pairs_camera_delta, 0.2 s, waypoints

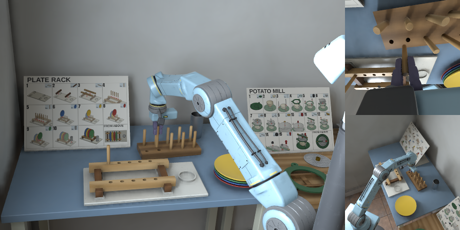R -63 64 1513, -6 91 40, 92 -10 38, 10. Camera 1638, 6 -91 -40

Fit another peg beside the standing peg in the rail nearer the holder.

position x=-29 y=-3 z=-39 rotation rx=+0.0 ry=+0.0 rz=-0.1 grip=-10
